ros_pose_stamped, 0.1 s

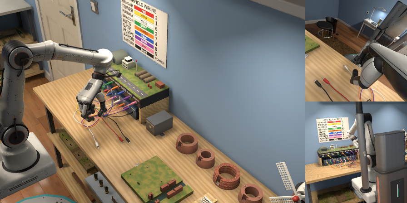R 431 -52 127, 2 -22 -97, -98 -19 2, 11, tips 24 44 154, 25 90 156, 9 62 105, -14 57 94, -30 55 84. Base. Camera -134 -1266 1181, 48 65 -59, 80 -60 0
pose: {position: {x: 0.4313, y: -0.0516, z: 0.1274}, orientation: {x: 0.767, y: -0.632, z: 0.080, w: 0.079}}
gripper: {position: 0.0105}
thumb: {thumb_x: 0.0237, thumb_y: 0.0441, thumb_z: 0.1541}
index: {index_x: 0.0247, index_y: 0.0902, index_z: 0.1565}
middle: {middle_x: 0.0088, middle_y: 0.0616, middle_z: 0.1053}
ring: {ring_x: -0.0141, ring_y: 0.0567, ring_z: 0.0938}
little: {little_x: -0.0301, little_y: 0.0554, little_z: 0.0843}
base: {forward: 0.0000, left: 0.0000, turn_left: 0.000}

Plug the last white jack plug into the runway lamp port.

pose: {position: {x: 0.4177, y: -0.0706, z: 0.0919}, orientation: {x: 0.712, y: -0.693, z: 0.078, w: 0.090}}
gripper: {position: 0.0104}
thumb: {thumb_x: 0.0237, thumb_y: 0.0442, thumb_z: 0.1541}
index: {index_x: 0.0246, index_y: 0.0896, index_z: 0.1564}
middle: {middle_x: 0.0087, middle_y: 0.0623, middle_z: 0.1054}
ring: {ring_x: -0.0142, ring_y: 0.0567, ring_z: 0.0940}
little: {little_x: -0.0300, little_y: 0.0556, little_z: 0.0839}
base: {forward: 0.0001, left: 0.0001, turn_left: 0.000}
